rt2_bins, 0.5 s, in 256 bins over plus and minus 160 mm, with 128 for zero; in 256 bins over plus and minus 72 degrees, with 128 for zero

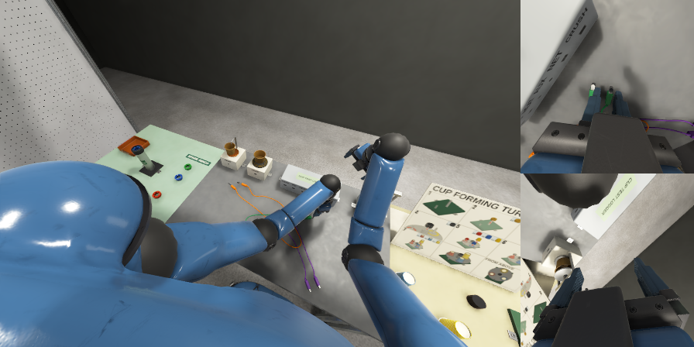R 665 -126 307, 49 7 -87, 49 80 34, 94. L 556 -51 56, 0 0 -100, -86 -51 0, 25. Base. Camera 100 31 815, 57 26 -78, 41 -91 0

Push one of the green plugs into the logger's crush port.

0 128 128 128 128 128 128 0 121 127 101 128 128 126 187 128 128 128
